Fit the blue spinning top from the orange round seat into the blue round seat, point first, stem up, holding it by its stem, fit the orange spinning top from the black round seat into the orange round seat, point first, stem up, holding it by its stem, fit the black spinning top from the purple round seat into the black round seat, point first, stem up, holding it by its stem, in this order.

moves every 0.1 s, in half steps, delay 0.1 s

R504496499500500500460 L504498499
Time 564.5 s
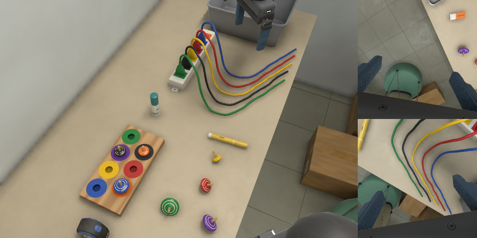C553 R548655435500600500462500593110e649573508 L534642270500600500462500593110e626606184

R494500490499500503460
R477504473498500505460
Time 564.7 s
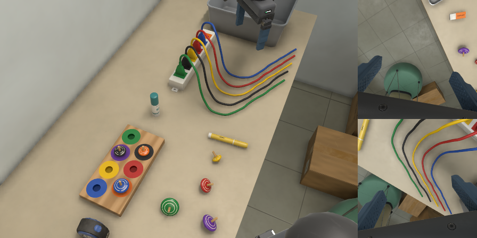C553 R548655435500600500462500593095e649573508 L534642270500600500462500593110e626606184

R454508453498500507460 L502496499
R437514436497500510468
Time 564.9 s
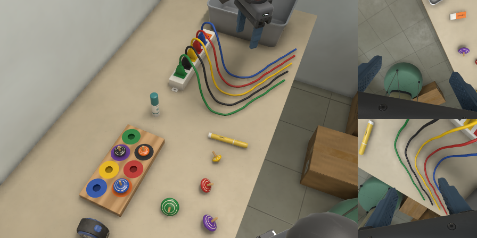C553 R545655431498600499462500593055e646575508 L534642270500600500462500593110e626606184

R437514436497500510500
R453510450497500508500e420580499 L504498499
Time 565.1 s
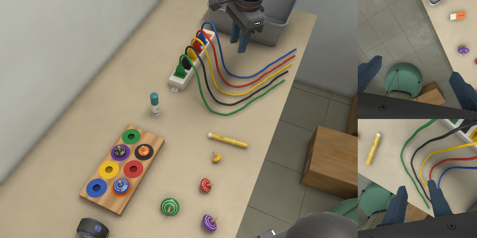C553 R538657424495600498462500593034e637582508 L534642270500600500462500593110e626606184

R465504460497500508500e433580498
R469502465497500508500
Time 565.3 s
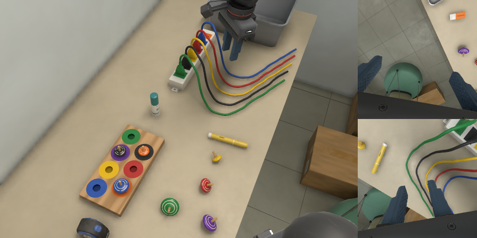C553 R532659420493600497463500593034e630589508 L534643270500600500462500593110e626606184

R469504465 L504494499
R467506465498500505500e445518478 L502498499
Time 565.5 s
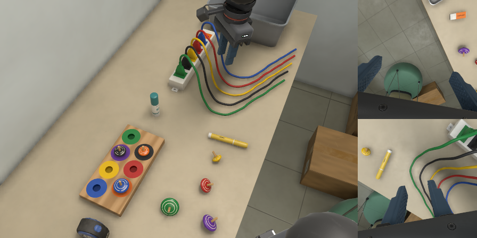C553 R529659416490599496463500593034e625595508 L534642270500600500462500593110e626606184

R467508465498500505500e451492474
R468506467498500507500
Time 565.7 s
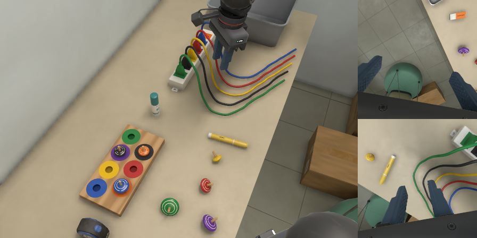C553 R525660412489599495463500593034e620597507 L534642270500600500462500593110e626606184

R469504465498500507500
R461506455497500508500
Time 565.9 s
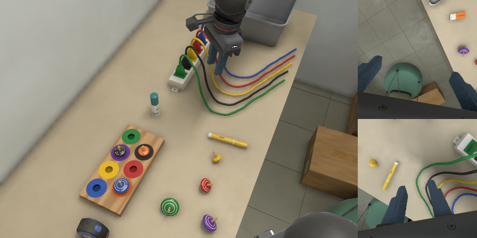C553 R521661409487599495463500593034e616595504 L534642270500600500462500593110e626606184

R449508445495500508500
R436512435495498510500
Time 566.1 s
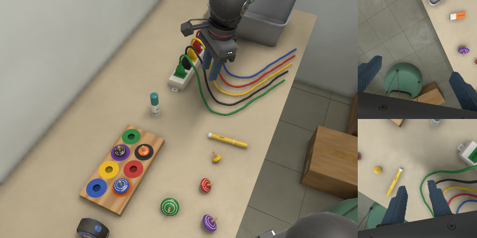C553 R518662405486599494463500593034e612589500 L534642270500600500462500593110e626606184

R429514427496500512500
R425516422496500512500
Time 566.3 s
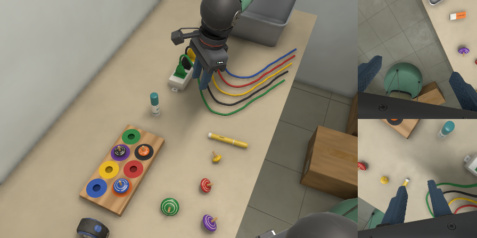C553 R510664397482598493462500593034e606582493 L534642270500600500462500593110e626606184

R425514422494500513500 L504496499
R423514422494500513500
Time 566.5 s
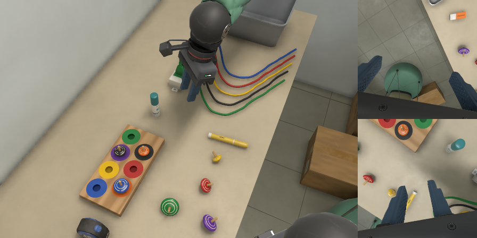C553 R501667389478597492463499593034e599576485 L534642270500600500462500593110e626606184

R426514424494500513500
R426516424494500513500
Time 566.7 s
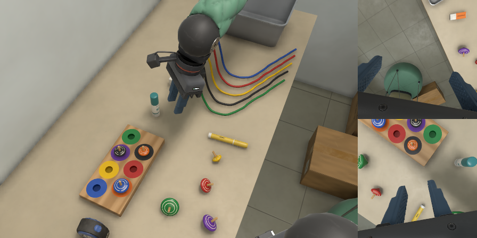C553 R493669381474596490463500593034e591572476 L534642269500600500462500593110e626606184

R423520422494500513500
R426524425494498513500
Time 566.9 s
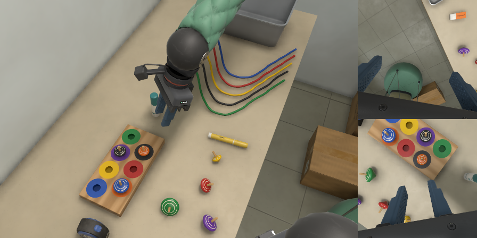C553 R487670374471595489463500593034e584570467 L534642270500600500462500593110e626606184

R426528424494500513500
R427530427496500512500
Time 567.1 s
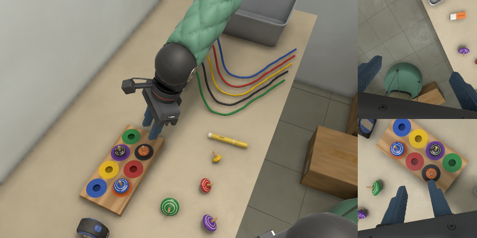C553 R479673366467594487462500593034e578570459 L534642269500600500462500593110e626606184

R431536432496500512500
R440542439494500513500
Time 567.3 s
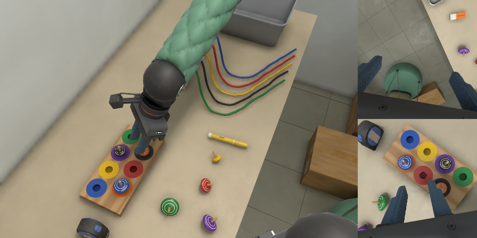C553 R471677358464592485462500593034e571571450 L534642270500600500462500593110e626605184

R452546452495500515500
R462544463496500512500
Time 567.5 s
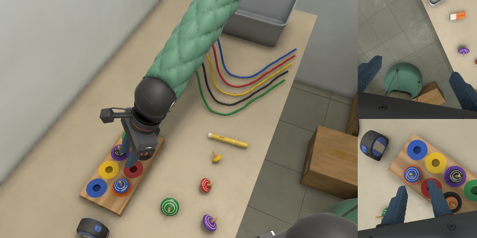C553 R463684350460590483462500593034e566573442 L534642269500600500462500593110e626605184

R475540475495500510500
R487534488497500508500
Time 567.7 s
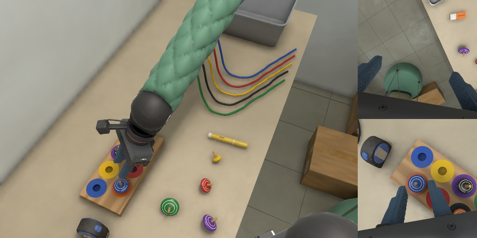C553 R459689347456588482462500593034e563575437 L534642270500600500462500593110e626605184

R496524495
R502514499
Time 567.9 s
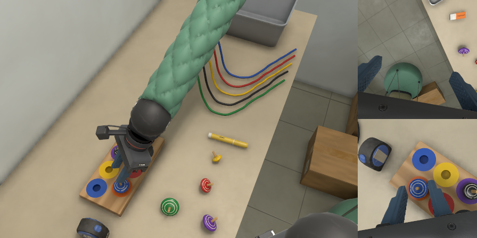C553 R458693346454587481462500593034e561577434 L534642270500600500462500593110e626605184

R502504499501500502500
hold
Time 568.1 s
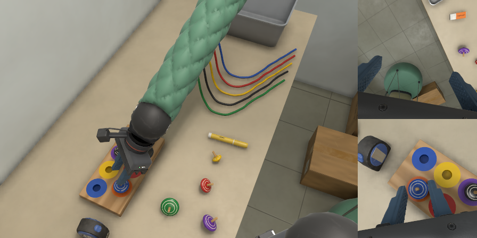C553 R458694346454587481462500593034e560578433 L534642270500600500462500593110e626605184

hold
hold
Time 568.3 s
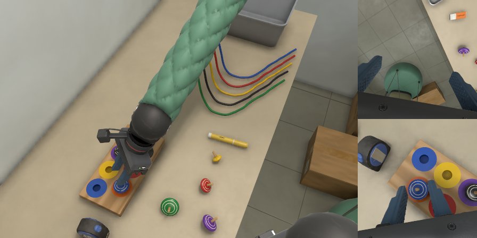C553 R458694346454587481462500593034e560578433 L534642270500600500462500593110e626605184

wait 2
R506492500
hold
R506492500
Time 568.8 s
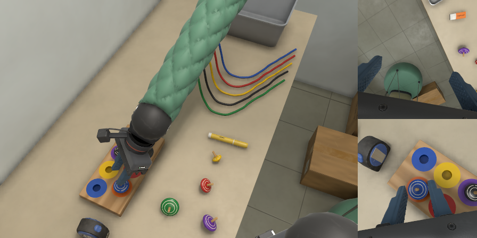C553 R458694346454587481462500593034e560578433 L534642270500600500462500593110e626605184

hold
hold
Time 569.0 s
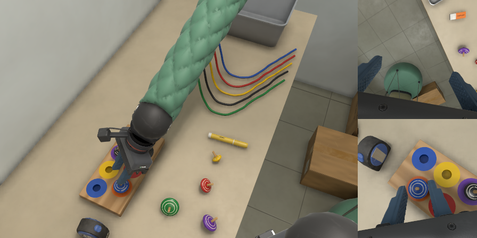C553 R458694346454587481462500593034e560577433 L534642270500600500462500593110e626605184

hold
R500512496
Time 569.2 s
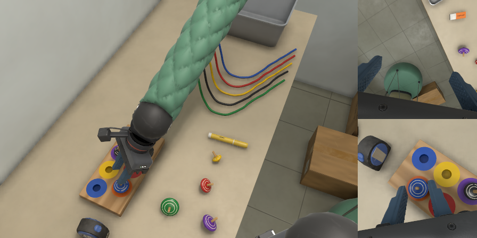C553 R458694346454587481462500593034e561577433 L534642270500600500462500593110e626605184

R499528492
R499534492
